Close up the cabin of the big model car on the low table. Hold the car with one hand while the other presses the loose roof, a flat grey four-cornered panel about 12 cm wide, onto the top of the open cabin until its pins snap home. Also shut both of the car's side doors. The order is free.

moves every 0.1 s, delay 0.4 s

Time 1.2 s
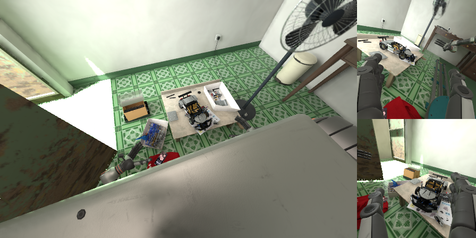C561 R601692342413507548547487587126t500425645i523574647m500574647r477574647e612625270 L445695298578507562560464429126t500576645i523426647m500426647r477426647e391629205

hold
B500498500
B500492500
B500484500
B500475500
B499468500
B499461500
B500455500
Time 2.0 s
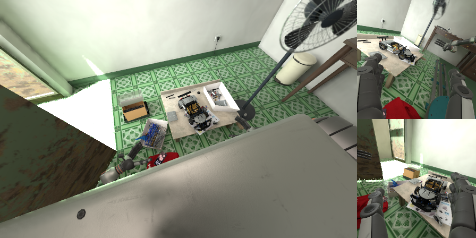C561 R601691342413507548547487587126t500425645i523574647m500574647r477574647e613625270 L445695298578507562560464429126t500576645i523426647m500426647r477426647e392629205

B500449500
B499443500
B499439500
B500435500
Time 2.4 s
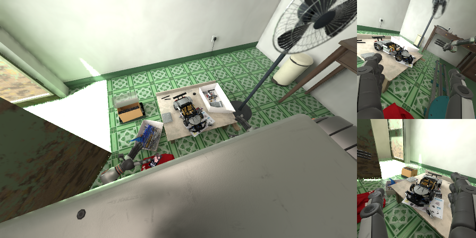C561 R601691342413507548547487587126t500425645i523574647m500574647r477574647e613625270 L445695298578507562560464429126t500576645i523426647m500426647r477426647e392629205

B499433500
B499431500
B500430500
B499430501
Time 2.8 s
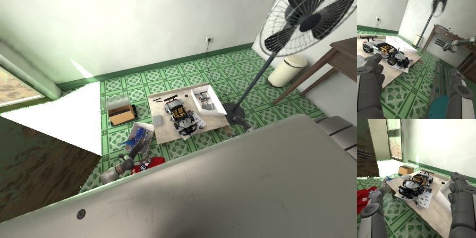C561 R601692342413507548547487587126t500425645i523574647m500574647r477574647e613625270 L445695298578507562560464429126t500576645i523426647m500426647r477426647e391629205

B499431501
B499433500
B499436500
B500440500
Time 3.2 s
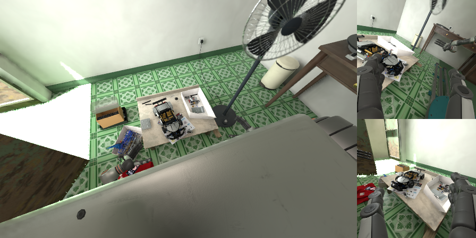C561 R601692341413507548547487587126t500425645i523574647m500574647r477574647e612625269 L445695298578507562560464429126t500576645i523426647m500426647r477426647e391629205

B499444500
B499449500
B500455500
B499462500
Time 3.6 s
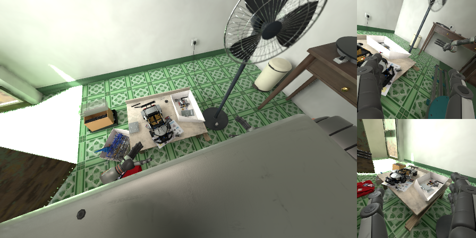C561 R601692342413507548547487587126t500425645i523574647m500574647r477574647e612625270 L445695298578507562560464429126t500576645i523426647m500426647r477426647e391629205

B499469500
B500476500
B500484500
B500492500
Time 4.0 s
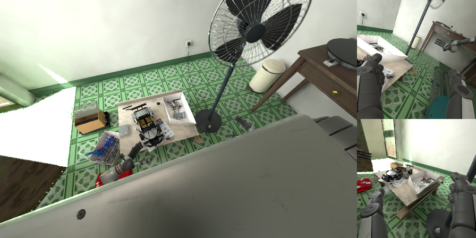C561 R601692341413507548547487587126t500425645i523574647m500574647r477574647e612625269 L445695297578507562560464429126t500576645i523426647m500426647r477426647e391629204

hold
hold
hold
hold
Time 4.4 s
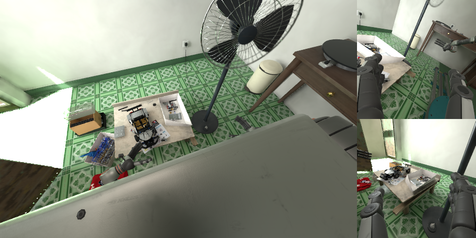C561 R600692341413507548547487587126t500425645i523574647m500574647r477574647e612625269 L445695298578507562560464429126t500576645i523426647m500426647r477426647e391629205

R499500501 L499499501t500499500i500501500m500501500r500501500
R491497503498501498500t500506500i500494500m500494500r500494500 L494496504497496500500t500497502i500502501m500502501r500502501
R481494505497503496500t500511500i500489500m500489500r500489500 L488493508494491500500t500488504i500506502m500506502r500506502
R473491506496504495500t500511500i500489500m500489500r500489500 L484490511492488499500t500497501i500501501m500501501r500501501
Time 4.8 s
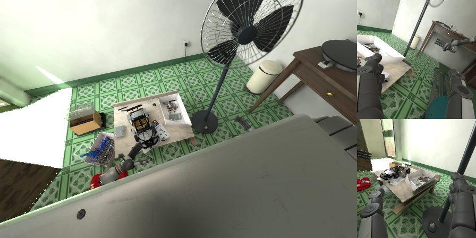C561 R601692342413507548547487587126t500425645i523574647m500574647r477574647e612625270 L445695298578507562560464429126t500576645i523426647m500426647r477426647e391629205

R468489508494505494500t500509499i500490499m500490499r500490499 L481488514491486499500t500489503i500505502m500505502r500505502
R465489509493506493500t500507499i500489499m500489499r500489499 L480488515490485500500t500481504i500510503m500510503r500510503
R463488509494506493500t500506500i500489500m500489500r500489500 L479487515490485500500t500476504i500513503m500513503r500513503
R463487509494506493500t500506500i500488500m500488500r500488500 L479487515490485499500t500482503
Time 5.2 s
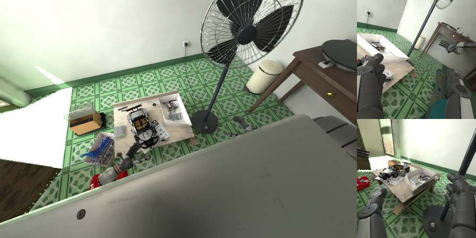C561 R593689344415513550549488586112t500434646i523563647m500563647r477563647e611626257 L440692301571512570567459439122t500569647i523430648m500430648r477430648e389627201

R463488510494506494500t500507500i500487500m500487500r500487500e506492483 L479487515490485499500t500514495i500491497m500491497r500491497
R464488510494505494500t500508500i500488500m500488500r500488500e510491491 L480487515490485500500t500523494i500488496m500488496r500488496
R464488510494505493500t500509499i500488500m500488500r500488500 L480487515490485500500i500490496m500490496r500490496
R463488510494506493500t500510499i500489500m500489500r500489500 L480487516490485500500
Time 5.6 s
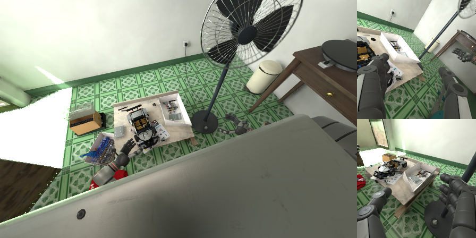C561 R578685348421528555555491583091t500441645i523550647m500550647r477550647e611625243 L431687308554523581578450462091t500550651i523441651m500441651r477441651e388624193

R463488509494506493500t500511500i500495500m500495500r500495500e503498504 L480487516490485500500t500505498
R463487510494505493500t500511500i500495500m500495500r500495500e482513499 L480487516490485500500
R462487511494505493500t500511500 L479487516491485500500
R463488510494506493500i500499500m500499500r500499500 L480487517491485500500
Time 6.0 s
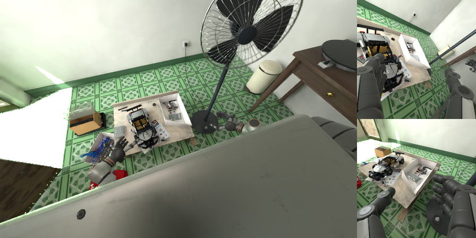C561 R562680353429541558561493579068t500450645i523536647m500536647r477536647e616621242 L421681315535536586584446488123t500570646i523430647m500430647r477430647e391624189

R464488509494506493500t500509499i500494499m500494499r500494499 L480487517490485500500e519513511
R464488507495505494500t500502500i500499500m500499500r500499500 L480487516489485500500e522515516
R464488503496504496500t500502500i500499500m500499500r500499500 L480487516489485500500e526516520
R464487499498503497500t500514497i500495499m500495499r500495499 L480487517490485500500
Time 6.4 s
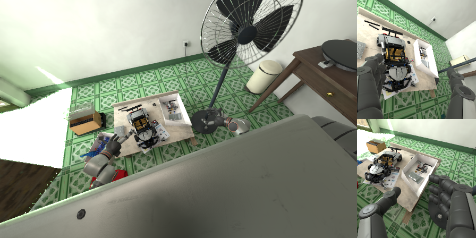C561 R545674357438553558566494575052t500462645i523532647m500532647r477532647e602630241 L412676322516548586583446515126t500572645i523429647m500429647r477429647e396628190

R463487496499501498500t500502500i500501500m500501500r500501500 L480488517490485500500e525515531
R463487494499501499500 L479488517490485500500e527514537
R464487494499501499500 L480487517490485500500e520510540
R464487494t500498501 L480487518490484500500e516507544
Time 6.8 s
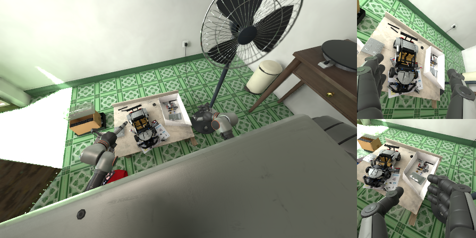C561 R529669358446560558570494571044t500467644i523529646m500529646r477529646e581637241 L402670329498561579576450541126t500572645i523429647m500429647r477429647e406634198

R463487494499500499500 L479487518489484500500e522505549
R463487494 L479487518489485500500e518501551
R464487494499501499500 L479487518490485500500e510496550
R463487493499501499500e471498500 L479487518490485500500e514493552
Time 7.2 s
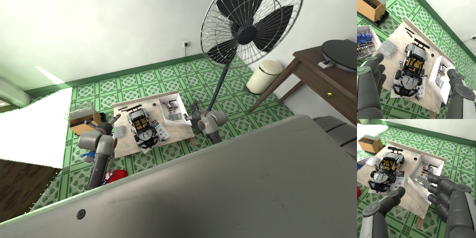C561 R513663356447562558570493571045t500468645i523530646m500530646r477530646e566639241 L393665336482572566563457564126t500573645i523429647m500429647r477429647e415639215

R463487493499500499500e484500506 L479487518489485500500e513489553
R464487494499500499500e494502512 L480488518489485500500
R464487494499501499500e498503516 L479487518490485500500
R463487494e498502519 L478487517490485500500e503477550
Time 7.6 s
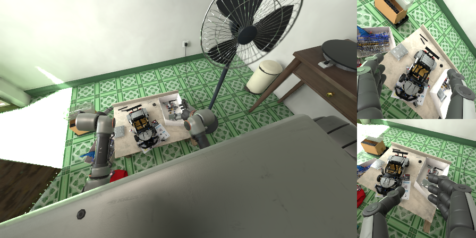C561 R497657353449564558571493570045t500468645i523530646m500530646r477530646e552639240 L383660343469582549546468583126t500573645i523429647m500429647r477429647e422638237

R463487494499500500500e495502520 L478487517490485500500e506473551
R464487494499500500500e488500518 L479487518490486500500e504468550
R464487493499500499500e488500520 L479488518490486500500e498464548
R464487493499500499500e491500525 L479488518490486500500
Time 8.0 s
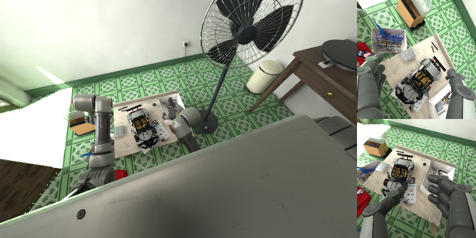C561 R481651350451565558572493569045t500468645i523530646m500530646r477530646e549640247 L374654351461588527526482595126t500573645i523429647m500429647r477429647e423630259

R467488494499501499500e493500528 L479488518490486500500
R471490495e494499526 L482489515491487500500
R478492496e495499522 L486492511493490500500
R488496498e497499513 L492496505497495500500
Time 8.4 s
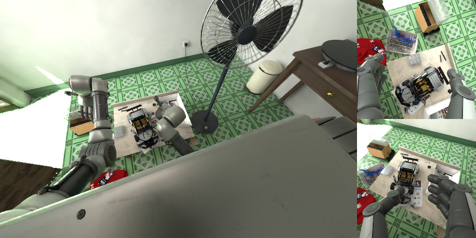C561 R467646347452567557572493569045t500468645i523530646m500530646r477530646e545640253 L365650357459591507507495600126t500573645i523429647m500429647r477429647e423619276

Re499500505 L497499501
R500499500 L499500500500500500500
L500500500
R500500500
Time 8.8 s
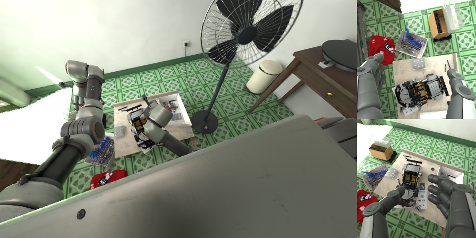C561 R455642345453568557573493568045t500468645i523530646m500530646r477530646e542639265 L358645362459591489489508599126t500573645i523429647m500429647r477429647e416597292

hold
hold
R500501500 L500501500
R500503500 L500503500
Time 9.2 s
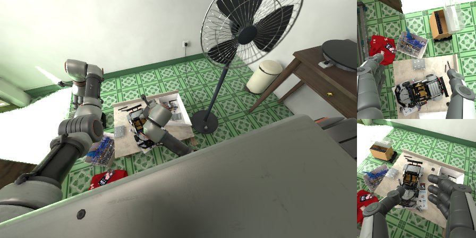C561 R455642345453567557573493568045t500468645i523530646m500530646r477530646e542640265 L358645363459591489489508599126t500573645i523429647m500429647r477429647e416597293

R500506500e500506501 L500506500e500506500
R500510500e499511501 L500510500e500511500
R500513500e499514501 L500513500e500514500
R500515500e499516501 L500515500e500516500
R500518500e499519501 L500518500e500519500
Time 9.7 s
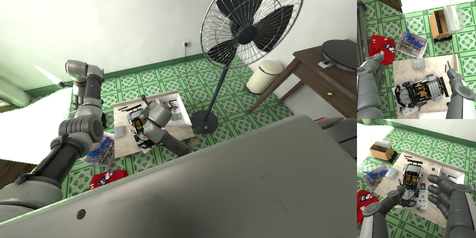C561 R455643345453567557573493568045t500468645i523530646m500530646r477530646e542640265 L358646363459591489489508599126t500573645i523429647m500429647r477429647e416597293

R500521500e500521500 L500521500e500521500
R500524501e500521499 L500524500e500521500
R500526500e501521499 L500526500e500521500
R500524500e501521500 L500524500e500521500
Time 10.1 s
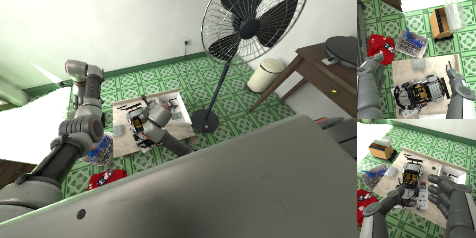C561 R455642345453567557573493568045t500468645i523530646m500530646r477530646e542638265 L358645362459591489489508599126t500573645i523429647m500429647r477429647e416596293

R500522500e500521500 L500522500e500521500
R500520500e499520500 L500520500e500521500
R500520500e499520500 L500520500e500520500
R500520500e500520500 L500520500e500520500
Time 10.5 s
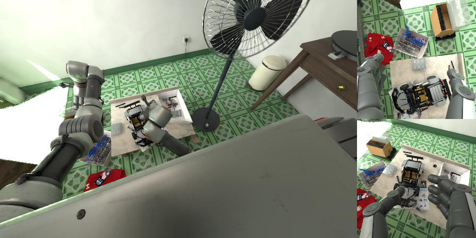C561 R455644345453567557573493568045t500468645i523530646m500530646r477530646e542640265 L358647362459591489489508599126t500573645i523429647m500429647r477429647e416597292

R500521500e500520500 L500521500e500520500
R500520500e500520500 L500520500e500520500
R500518500e499520501 L500518500e500520500
R500519500e500520501 L500520500e500520500
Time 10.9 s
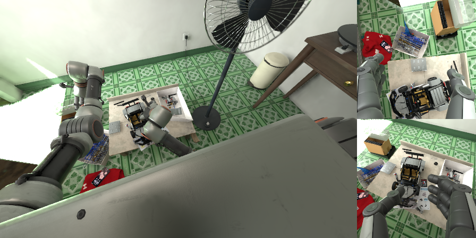C561 R455644345453567557573493568045t500468645i523530646m500530646r477530646e542640264 L358647362459591489489508599126t500573645i523429647m500429647r477429647e416597292

R500520500e500520500 L500520501e500520500
R500520500e499520500 L500519500e500520500
R500521500e500520500 L500521500e500520500
R500521500e500520500 L500521500e500520500
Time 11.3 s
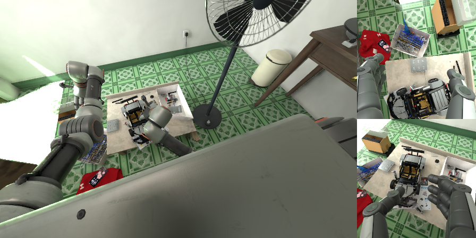C561 R455644345453567557573493568045t500468645i523530646m500530646r477530646e542640265 L358647362459591489489508599126t500573645i523429647m500429647r477429647e416597292

R500520500e500520500 L500520500e500520500
R500519500e500520500 L500519500e500520500
R500519500e500520501 L500519500e500520500
R500520500e499520501 L500519500e500520500
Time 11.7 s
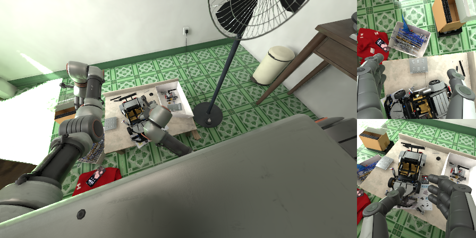C561 R455644345453567557573493568045t500468645i523530646m500530646r477530646e542640264 L358647363459591489489508599126t500573645i523429647m500429647r477429647e416597292

R500521500e500520500 L500521500e500521500
R500521500e500520500 L500521500e500521500
R500520500e499520500 L500520500e500520500
R500519500e499520500 L500519500e500520500
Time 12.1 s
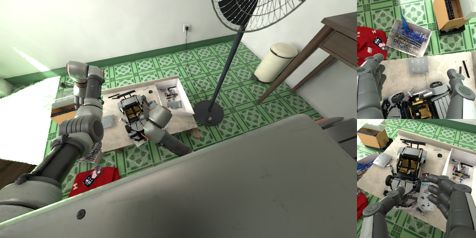C561 R455644345453567557573493568045t500468645i523530646m500530646r477530646e542640265 L358647363459591489489508599126t500573645i523429647m500429647r477429647e416597292

R500520500e500520500 L500520500e500520500
R500520500e500520501 L500520500e500520500
R500520500e500520500 L500521500e500520500
R500521500e500520500 L500521500e500520500
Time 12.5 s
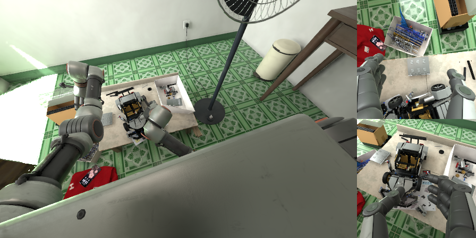C561 R455644345453567557573493568045t500468645i523530646m500530646r477530646e542640265 L358647363459591489489508599126t500573645i523429647m500429647r477429647e416597292

R500519500e500520500 L500519500e500520500
R501519500e499520500 L500519500e500520500
R500520500e500520500 L500520500e500521500
R500522500e500520500 L500521500e500521500
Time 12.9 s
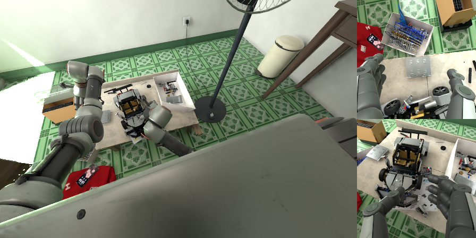C561 R455644345453567557573493568045t500468645i523530646m500530646r477530646e542640265 L358647363459591489489508599126t500573645i523429647m500429647r477429647e416597292

R500520500e500520501 L500520500e500520500
R500520500e500520500 L500520500e500520500
R500520500e500520500 L500521500e500520500
R500520500e499520500 L500520500e500520500
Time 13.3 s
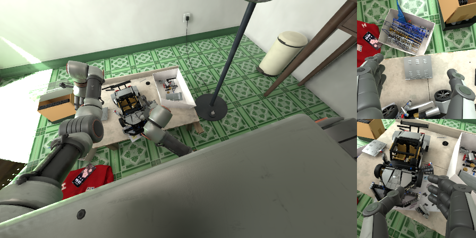C561 R455644345453567557573493568045t500468645i523530646m500530646r477530646e542640264 L358647363459591489489508599126t500573645i523429647m500429647r477429647e416597292

R500520500e499520500 L500520500e500520500
R500519500e499520501 L500519500e500520500
R500517500e499520502 L500517500e500520500
R500514500e498519502 L500513500e500520500
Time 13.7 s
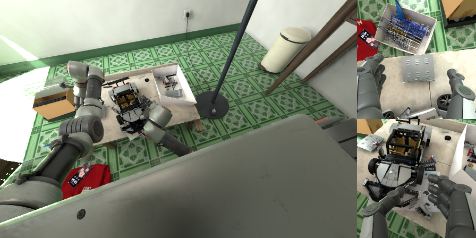C561 R455644345453567557573493568045t500468645i523530646m500530646r477530646e542639264 L358647363459591489489508599126t500573645i523429647m500429647r477429647e416596292

R500511500e498514501 L500510500e500514500
R500507500e499508501 L500507500e500508500
L500504500
hold
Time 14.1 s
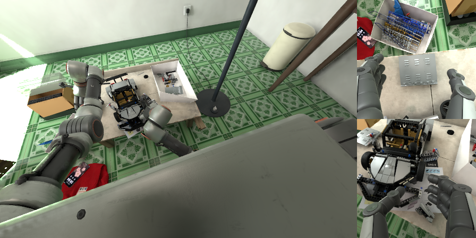C561 R455642345453567557573493568045t500468645i523530646m500530646r477530646e542640265 L358646363459591489489507599126t500573645i523429647m500429647r477429647e416597292

R500501500
hold
hold
hold
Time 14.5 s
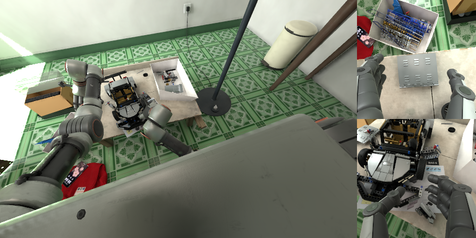C561 R455642345453567557573493568045t500468645i523530646m500530646r477530646e542639265 L358645363459591489489508599126t500573645i523429647m500429647r477429647e416597293

R500511499499500500500 L498511500
R499521499 L497522500
R499523500 L497523500
R500519500 L499519500
R501517499 L500517501
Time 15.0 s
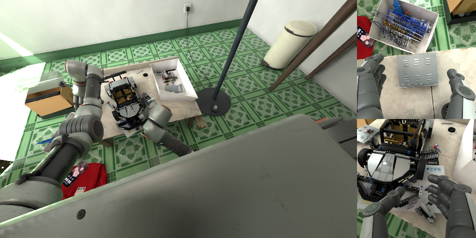C561 R455643345453567557573493568045t500468645i523530646m500530646r477530646e542640265 L358646363459591489489507599126t500573645i523429647m500429647r477429647e416597293

R500515499e506502499 L500516501e505497503
R500509500e504501501 L500509500e505499502
Re501500501 Le503501500
hold
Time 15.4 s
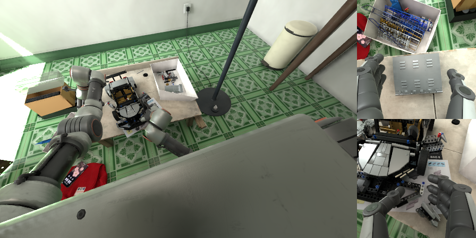C561 R455652345453568556573494568045t500468645i523530646m500530646r477530646e544640262 L357655363459591488489508599126t500573645i523429647m500429647r477429647e415596293

hold
Lt500495500r500505500
Lr500514503
Lt500495500r500515503
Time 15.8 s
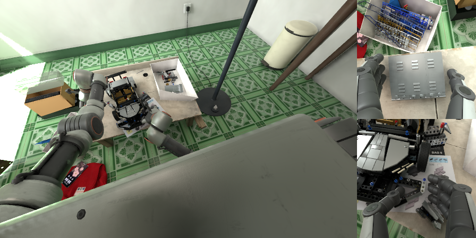C561 R455655345453568556573494568045t500468645i523530646m500530646r477530646e545640263 L357658363459591489489507599126t500573645i523429647m500429647r477429647e416595294

Lt500494500r500514502
Lt500493500r500511500
Lr500512500
Lt500493500r500516500
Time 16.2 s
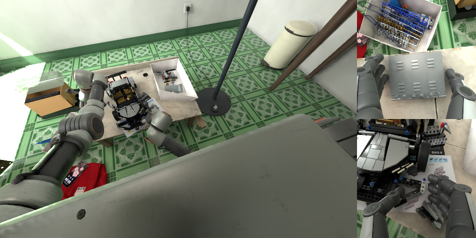C561 R455655345453568556573494568045t500467645i523530646m500530646r477530646e545640263 L357658363459591489489507599121t500568645i523429647m500429647r477440649e416595294

Lt500490501r500521501
Lt500487502r500522501
Lt500484502
hold
hold
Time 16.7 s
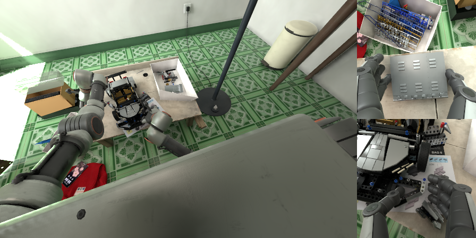C561 R455655345453568556573494568045t500467645i523530646m500530646r477530646e545640263 L357658363459591489489507599121t500567644i523429647m500429647r477444648e416595294

L500485500
L500469500500501500500t500486502r500523501
L503459501500504500500
L507458502500507500500
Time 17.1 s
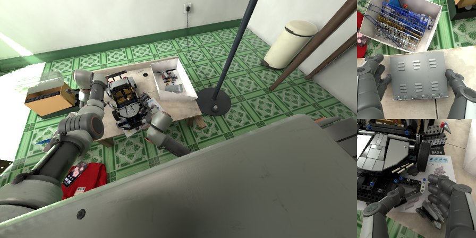C561 R455655345453568556573494568045t500467645i523530646m500530646r477530646e545640263 L357658363459591489489507599119t500566644i523429647m500429647r477444648e416595294

L511465503500512500500
L514475505499517500500
Rt500500499 L516481506499518500500
L516481505500518500500
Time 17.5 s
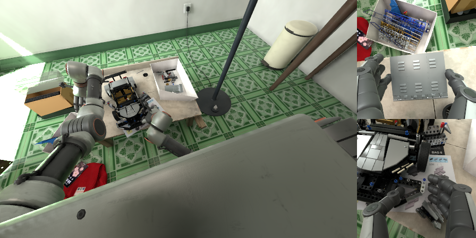C561 R455655345453568556573494568045t500467645i523530646m500530646r477530646e545640263 L358644363459591491494507600119t500566644i523429647m500429647r477443648e418597293

L516483505500519500500
L518485506499519500500
L521491508499518500500
Rt500500501 L523496509500518500500
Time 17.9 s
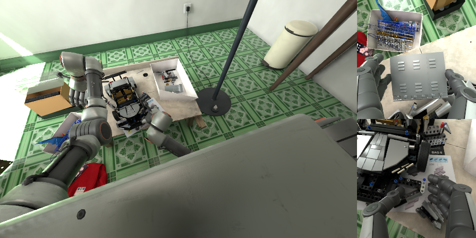C561 R455655345453568556573494568045t500467644i523530646m500530646r477530646e545640263 L365632366458591503522507597119t500566644i523429647m500429647r477443648e423603290

L525499509500518499500
L526499510500518499500
L526499510500518500500e506506495
L525499509500518500500
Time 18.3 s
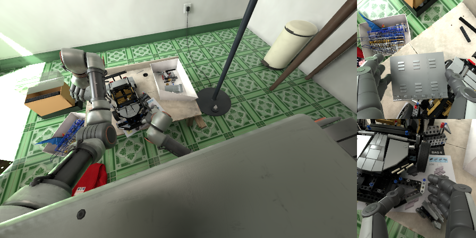C561 R455655345453568556573494568045t500467644i523530646m500530646r477530646e545640263 L374628369460591514548508587119t500566644i523429647m500429647r477443648e427606289

L525499509500519499500
L525500510500519499500
L525499510500518500500
L526499510500518500500
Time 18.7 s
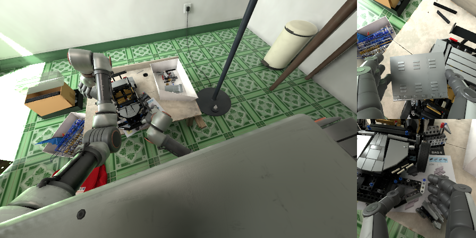C561 R455655345453568556573494568046t500467645i523530646m500530646r477530646e546640263 L386627373466591524570508570119t500566644i523429647m500429647r477443648e430609287

L527501510500518499500
L527504510500516499500
L525510510500511500500
L521514508
